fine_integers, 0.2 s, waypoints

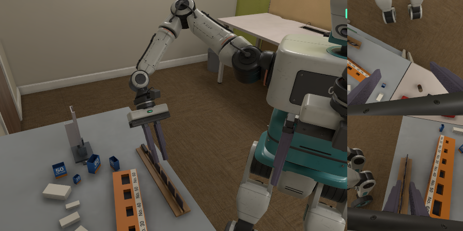R 272 -424 849, 38 52 -77, 81 -59 1, 20. L 441 -18 1079, 0 0 -100, 0 100 0, 128. Base. Camera 839 -104 1438, -75 -37 -55, -45 89 2
27200,-42401,84864,-24044,-12219,-8766,2043,44065,-1836,107906,25,-31415,14,12800,0,0,0

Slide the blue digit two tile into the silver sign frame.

27173,-42415,84738,-24084,-12202,-8742,2043,44053,-1836,107902,25,-31416,8,12800,-26,0,-1
